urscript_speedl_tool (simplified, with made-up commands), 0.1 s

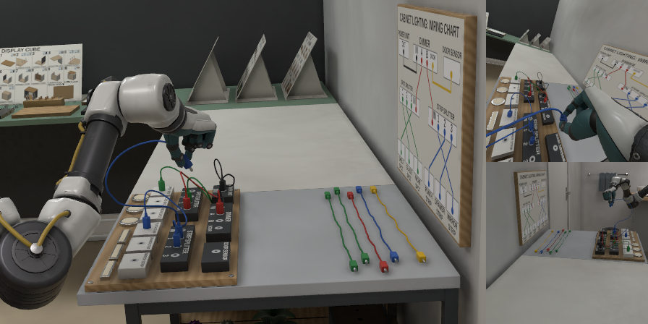R -124 313 1253, -8 90 42, 56 -31 77, 1, tips 15 35 124, 16 58 126, 7 45 63, -11 43 56, -22 42 51. Base. Camera 1363, -1 25 97, 100 6 0

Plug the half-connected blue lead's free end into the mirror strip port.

speedl(in_tool([0.063, -0.168, 0.191, 0.46, 0.70, 0.24]), a=5)
rq_move(255)
set_thumb([0.000, 0.000, 0.000])
set_index([0.000, 0.000, 0.000])
set_middle([0.000, 0.000, 0.000])
set_ring([0.000, 0.000, 0.000])
set_little([0.000, 0.000, 0.000])
set_base([0.000, 0.000, 0.00])
